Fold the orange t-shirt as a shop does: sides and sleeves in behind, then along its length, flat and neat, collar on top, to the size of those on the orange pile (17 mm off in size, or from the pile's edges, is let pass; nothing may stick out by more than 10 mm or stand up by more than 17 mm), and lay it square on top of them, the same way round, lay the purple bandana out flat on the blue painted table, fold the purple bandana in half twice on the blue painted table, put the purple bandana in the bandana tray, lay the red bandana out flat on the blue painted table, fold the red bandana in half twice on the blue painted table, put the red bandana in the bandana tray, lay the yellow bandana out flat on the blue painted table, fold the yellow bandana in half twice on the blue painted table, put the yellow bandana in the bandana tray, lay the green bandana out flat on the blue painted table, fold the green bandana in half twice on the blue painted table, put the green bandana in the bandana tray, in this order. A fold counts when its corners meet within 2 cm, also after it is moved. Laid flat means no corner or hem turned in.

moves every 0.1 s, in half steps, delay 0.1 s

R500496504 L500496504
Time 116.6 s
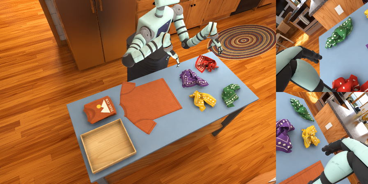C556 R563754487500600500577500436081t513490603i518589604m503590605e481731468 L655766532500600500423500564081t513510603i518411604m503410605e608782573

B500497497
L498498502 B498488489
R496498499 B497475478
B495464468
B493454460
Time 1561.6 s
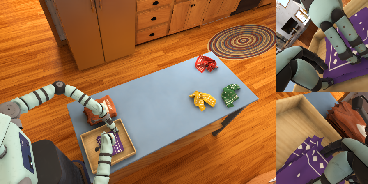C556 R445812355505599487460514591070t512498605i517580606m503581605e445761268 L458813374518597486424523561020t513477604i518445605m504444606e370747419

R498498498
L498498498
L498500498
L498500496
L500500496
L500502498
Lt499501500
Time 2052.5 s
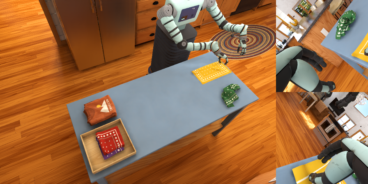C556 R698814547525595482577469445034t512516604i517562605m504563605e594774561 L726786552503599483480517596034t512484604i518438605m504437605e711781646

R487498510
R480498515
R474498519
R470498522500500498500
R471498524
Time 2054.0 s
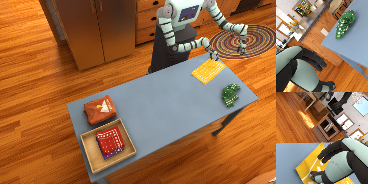C556 R679815560526595482576468443030t513520604i517562605m504563605e578787564 L726786552503599483480517596034t512484604i518438605m504437605e711781646

R459502513
R459502511500502500500t499490500
R463502511t499490500
R469502508t499490500
R478500505
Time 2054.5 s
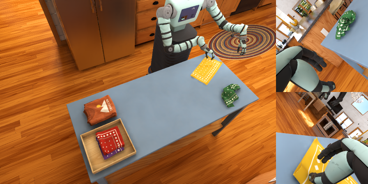C556 R669814563525595482575469442034t513516604i517562605m504563605e569792566 L726786552503599483480517596034t512484604i518438605m504437605e711781646

R488502501
Rt498493501
hold
Rt498494501
hold
R496502500
R490502501t498494500
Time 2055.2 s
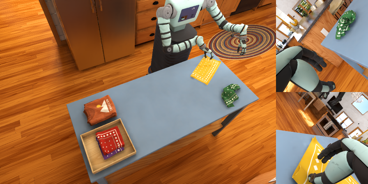C556 R667814563525595482575469442035t513515605i517562605m504563605e567792566 L726786552503599483480517596034t512484604i518438605m504437605e711781646

R482500500
R472500501498500500500t498495500
R462500501
R458500501t499497500
R458500501t499498500
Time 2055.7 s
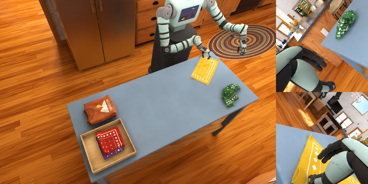C556 R661814564525595481575469442037t512513605i517562605m504563605e562794567 L726786552503599483480517596034t512484604i518438605m504437605e711781646

R460500499
R463500497t499499500
R467502496t499499500
R469500496t499500500
R469500496t500499500
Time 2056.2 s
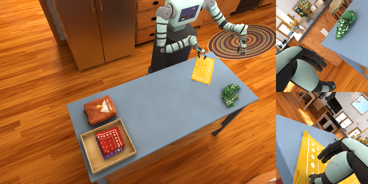C556 R651814563525595481575469442035t512515605i517562605m504563605e552795567 L726786552503599483480517596034t512484604i518438605m504437605e711781646

R469500496500502500500
R469500494t500499500
R471500494
R471500494
R471500492
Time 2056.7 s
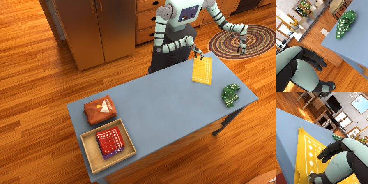C556 R643814562525595481575469441034t513516604i517562605m504563605e544794567 L726786552503599483480517596034t512484604i518438605m504437605e711781646

R471500492
R471500492
R470500490
R470500490
R470500490
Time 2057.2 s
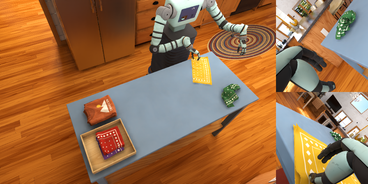C556 R636814559525595481575469441034t513516604i517562605m504563605e536793566 L726786552503599483480517596034t512484604i518438605m504437605e711781646

R470498488
R470498486
R472500485
R470500486
R468500486t499498501
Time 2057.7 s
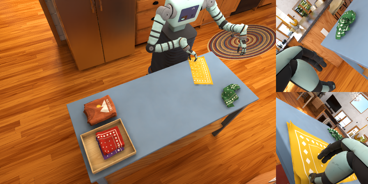C556 R628814555525595481575469441034t513516604i517562605m504563605e527789565 L726786552503599483480517596034t512484604i518438605m504437605e711781646

R468500486
R470500486
R470500486
R470500484t499496500
R470500484
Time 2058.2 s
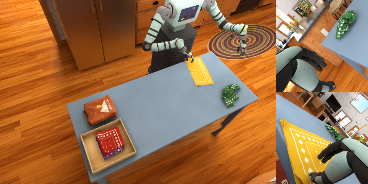C556 R620814551525595481575469441033t513517605i517562605m504563605e518784564 L726786552503599483480517596034t512484604i518438605m504437605e711781646

R470500484
R472498483t499496500
R471500481t499496500
R471500481
R473500481
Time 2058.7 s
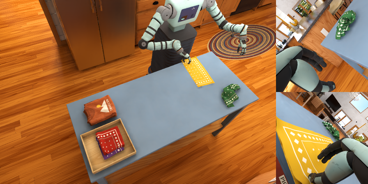C556 R612814547525595481575469441034t513516604i517562605m504563605e510778563 L726786552503599483480517596034t512484604i518438605m504437605e711781646

R473498479
R471500475t498497500
R471500475
R475500479t498498500
R482500484
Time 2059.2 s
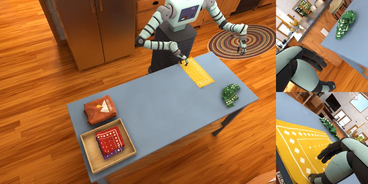C556 R605814541525595481575469441035t513515604i517562605m504563605e503770562 L725786552503599483480517596034t512484604i518438605m504437605e711781646

R487500490
hold
R498498498t499499501
hold
hold
Rt499499500
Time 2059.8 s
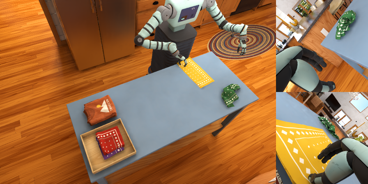C556 R602814538524595481575469441035t512515605i517562605m504563605e501767562 L725786552503599483480517596034t512484604i518438605m504437605e711781646

R500500502
R501500506
R499500510
R500500514t500499500
R500500516
R500500516t501498500
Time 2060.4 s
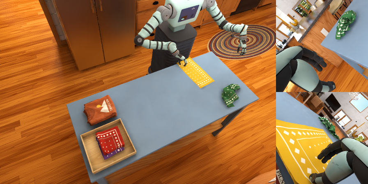C556 R602814540524595481575469441033t511517605i517562605m504563605e500768563 L725786552503599483480517596034t512484604i518438605m504437605e711781646

R500500516498500500500
R502500516t502497500
R501500512
R501500508t502496500
R501500506
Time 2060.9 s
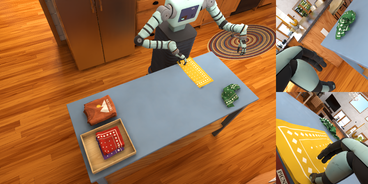C556 R602815543524595480575469442033t511517604i517562605m504563605e500770565 L725786552503599483480517596034t512484604i518438605m504437605e711781646

Rt502496501
Rt502496501
hold
R500498502t503495501
R500494502
R500492502502500500500
R500486500
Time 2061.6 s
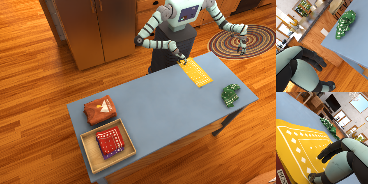C556 R602814544524595480575469442035t514515605i517562605m504563605e500770565 L725786552503599483480517596034t512484604i518438605m504437605e711781646

R498480500t499501500
R496474500500498498500t498503499
R494468499
R492464499
R492464499
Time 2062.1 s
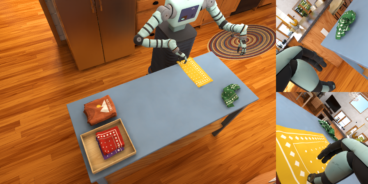C556 R602809543525595481575469442035t513515604i517562605m504563605e499766563 L725786552503599483480517596034t512484604i518438605m504437605e711781646

R492470499 L500498502
R494478499
R496486500
hold
hold
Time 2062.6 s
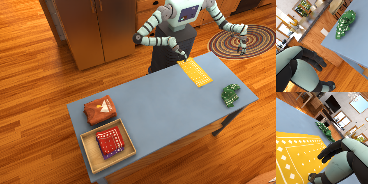C556 R600802543525595481575469442034t513516604i517562605m504563605e497761561 L726786552503599483480517596034t512484604i518438605m504437605e711781646

hold
hold
R500498500
hold
R500498502
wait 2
B500499500
B499491500
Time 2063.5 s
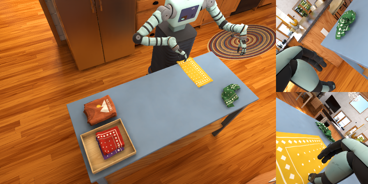C556 R600802543525595481575469442034t513516604i517562605m504563605e497761561 L726786552503599483480517596034t512484604i518438605m504437605e711781646

B496476499
B494462498
B493454498
B493454498
B494462498
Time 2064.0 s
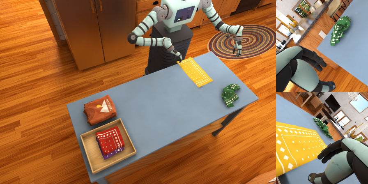C556 R586802538525595481575469442034t513516604i517562605m504563605e482760557 L711786547503598483481517597034t512484604i518438605m504437605e697781640

B496476499
hold
hold
hold
hold
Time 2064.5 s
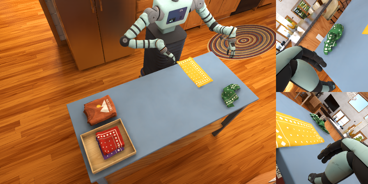C556 R575802535525595481575469442034t513516604i517562605m504563605e472762554 L700787543503599483481517597034t512484604i518438605m504437605e686781637

hold
hold
hold
hold
hold
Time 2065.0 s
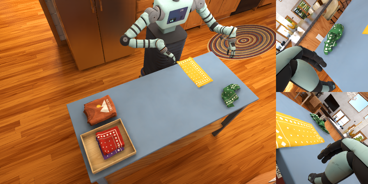C556 R574802535525595481575469442034t513516604i517562605m504563605e472761554 L699786542503599483481517597034t512484604i518438605m504437605e686781637

hold
Rt500495500i500505500m500505500 L494496503t500505500i500495500m500496500
R498498502500500498500t500490500i500511500m500510500 L488496503498500500500t500510500i500489500m500490500
Rt500490500m500510500 L481498506496500500500t501510500m500490500
R500496504501502496500 L475500509496500502500
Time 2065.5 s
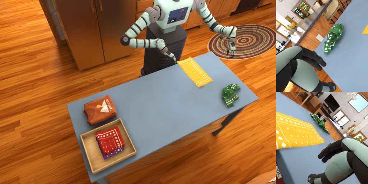C556 R574802535525595481575468442042t513512604i517567606m504567605e472761554 L699786543503598483481518597041t512488604i518434605m504434606e686781637

R503496506501502494500 L469502512495500505500
R505496507501502494500 L463502513493500505500t500502500
R505496507501502494500 L455502514490500503500
R503496506501504492500 L451504514491498505500
R503498508501504490500 L448506517491498505500
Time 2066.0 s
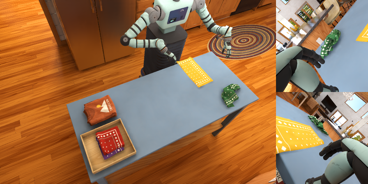C556 R576802536530594482572466440055t513505604i518573605m504574605e471763556 L690787545500597476480523595055t513495604i518427605m504427605e682786642

R505498509501504490500 L444506519489500505500
R505496509501504490500 L440506520487500508500
R505496509501504490500 L438506520487500508500
R507498509501504488500 L436508522487500508500e445534529
R507498509501504488500 L438510522487500508500
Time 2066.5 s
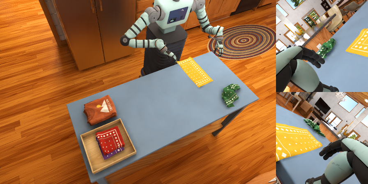C556 R577802538538591482566460437055t513505604i518573605m504574605e471768561 L674790550495594466477532592056t513495604i518427605m504427605e672794649

R505496511502504488500 L438510522487500508500
R507496511502504488500 L438510524485500508500
R507498511502504486500 L441510526485498508500
R507498511502504486500 L443510525485498508500
R507498511501504488500 L444512523485500508500
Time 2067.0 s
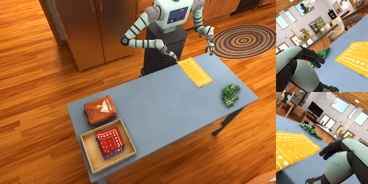C556 R580802540548586482558453433055t513505604i518573605m504574605e471774568 L656793555489588453474543586056t513495604i518427605m504427605e655802659

R508498513501506488500 L451512524485500508500
R508498513502506486500 L457512524485500508500
R508498513500504486500 L461512525487500508500
R510500515494504487500 L465514527484498504500
R510502519490506487500e511530553 L465518527482498498500
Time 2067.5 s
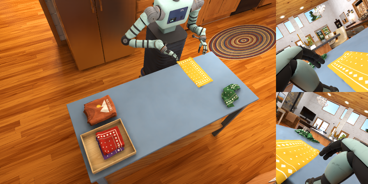C556 R582802543558579480549447430055t513505604i518573605m504574605e472780577 L643796561483579441470553579056t513495604i518427605m504427605e640802673

R509506523486506488500 L465520529481498496500
R509510527484506486500 L467522530481498496500
R509514527484508486500 L469526528479498497500
R509514525484508486500 L473528526479498495500
R511512521486506486500 L476526521483498496500
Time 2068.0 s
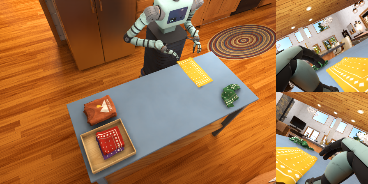C556 R585804549566568467537433435055t513505604i518573605m504574605e477789599 L634802568487568428470567568056t513495604i518427605m504427605e627797688

R510518517489504491500e544514591 L480526515486498498500
R507526511489502495500e526508543 L485526508488498498500
R507526507489502495500e503504496 L488526503489500495500
R509526507489500495500 L488530501489500495500
R509526507489498495500 L488530499492500497500
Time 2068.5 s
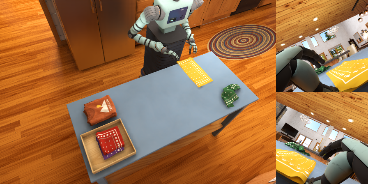C556 R587810553570558457528423442055t513505604i518573605m504574605e485793616 L629810572491558419472577557056t513495604i518427605m504427605e622794693

R509526505492498497500 L490528499494500497500
R506524503494500497500 L492524501494500497500
R504518503496500497500 L496516502496500497500
R502512504 L498510502498500498500
hold
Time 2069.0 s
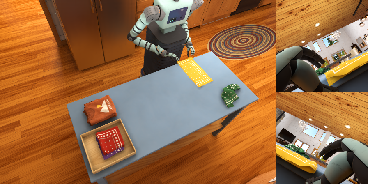C556 R589817554572552454525418448055t513505604i518573605m504574605e484794606 L626817572494552415474582552056t513495604i518427605m504427605e621795691

R502500500
L500498498
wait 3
L502498500
R500498498
L502498498
hold
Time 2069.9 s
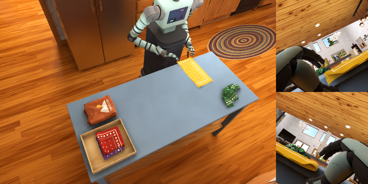C556 R589818554572552454525418448055t513505604i518573605m504574605e484794606 L626818572493552415474582551056t513495604i518427605m504427605e621795691

hold
hold
R504500498498500500500 L502500498
R507502495 L501502494
R509500495 L501502492500502500500
R509500493 L501502490
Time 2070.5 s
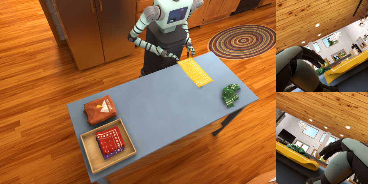C556 R590819554572551453526418449055t513505604i518573605m504574605e485795605 L626818571493552415474582551056t513495604i518427605m504427605e621795690

R509500493 L503502490
R511498493 L502500488
R513498490 L500498484
R515498488 L502498482
R516498486 L501498480
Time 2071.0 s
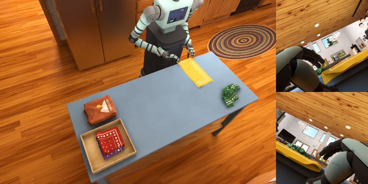C556 R593819551572551453526418449055t513505604i518573605m504574605e488796604 L626819568493551415475582552056t513495604i518427605m504427605e622797687

R518498484 L501496478
R518498484 L503496477
R516498486 L503498477
R513496490 L500498484
R507496495 L501496490
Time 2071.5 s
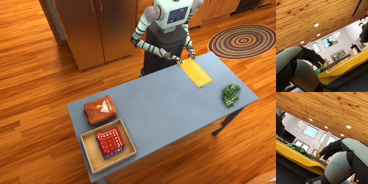C556 R598819547572551453526418449055t513505604i518573605m504574605e492799601 L627819562493552415475582552056t513495604i518427605m504427605e622800681

R504496498
R502494500 L500494500
R500492500 L500492500
R500492500 L500490500
R500490500 L500490500
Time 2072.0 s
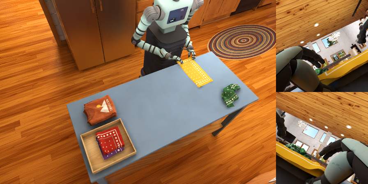C556 R599818546572551453526418449056t513505604i518573605m504574605e493799601 L627818560493552415475582552056t513496604i518427605m504427605e622800680

R500488500t500500501 L500490500t500499500
R500488502 L500488502
R500490502e504500516 L500488502
R498490502e502500516 L498490502
R499488504e499500510 L499490504
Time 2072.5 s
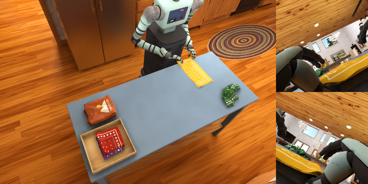C556 R599816546572552453526418449056t513504605i518573605m504574605e494799604 L627816560493552415475582552056t513495604i518427605m504427605e622800681

R499488504t500500499e499500508 L499488504
R499490504e499498506 L499488504
R498490502e499498506 L499490504
R500490502e501500506 L500492502
R500490502e500500504 L500492502
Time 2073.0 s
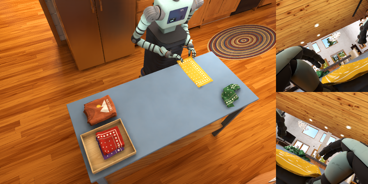C556 R598814547572551453526418449056t513505604i518573605m504574605e493799606 L626814561493552415475582552055t513495604i518427605m504427605e621799682

R500492502e500500504 L500492502
R500492502e500500504 L500492502
Re500500504 L500492500
hold
R500496500
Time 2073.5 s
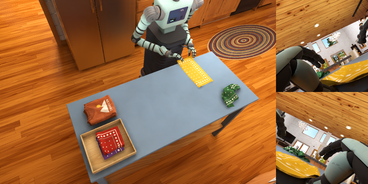C556 R598812548572551453526418449056t513505604i518573605m504574605e494799607 L626812562493552415475582552055t513495604i518427605m504427605e621799683

hold
hold
R498500502500502500500t500503500i500498500m500497500 L500500502t500497500i500502500m500503500
R497502504t500505500m500499500 L499502504t500495500i500503500m500501499
R499502504t500510500i500495500m500497500 L499502504498498500500t500497500m500502500
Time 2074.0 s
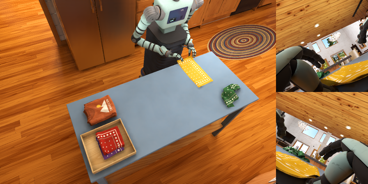C556 R598812548572551453525418449056t513505604i518573605m504573605e494799608 L626812562493552415475582552055t513495604i518427605m504427605e621799683

R498502502t500505500m500496500 L499502504t500495500i500506500m500505500
R498502502502500502500t500505500i500495500m500495500 L498502502502500500500t500495500
R500502502504500501500t500504500i500495500m500495500 L500502502504500501500t500495500i500505500m500505500
R500502502504500501500i500495500m500495500 L500502502504500503500t500496500i500505500m500505500
R500502502504500501500t500503500i500495500m500495500 L500502502504500501500t500496500i500505500m500505500
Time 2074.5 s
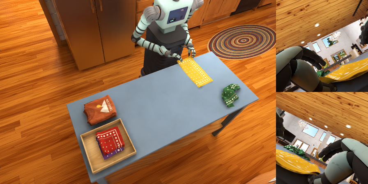C556 R597813549571553454526419447041t513513604i517567605m504568605e493799609 L626813562493552415474581552042t513488604i518434605m504433605e620798683

R500502502504500501500t500503500i500495500m500495500 L498502502504500501500t500496500i500505500m500505500
R498502502504500501500t500503500i500494500m500495500 L498502502504500501500t500494500i500505500m500505500
R498502502504500503500t500503500i500495500m500495500 L500502502504500501500t500496500i500504500m500505500
R500502502504500503500t500506500i500494500m500495500 L500502502504500501500t500494500i500504500m500505500
R500502502504500501500t500508500i500494500m500495500 L498502502504500503500t500496500i500504500m500505500
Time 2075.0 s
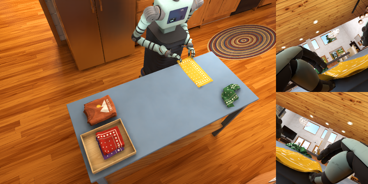C556 R597815549570556456527422444029t513518604i517559605m504560605e494799612 L625815563492555417473579555028t513482604i518441605m504440605e620798684

R498502502t500503500m500495500 L498502502i500504500m500505500
R498500502502500502500t500503500m500495500 Lt499496500i500504500m500504500
R500500500t499500500i500498500m499500500 Lt499496500
Rt500505499i500496499m500499499 Lt500499500i500501500
Rt500501500i500499500m500498500 Lt501495499i500504499m500503499
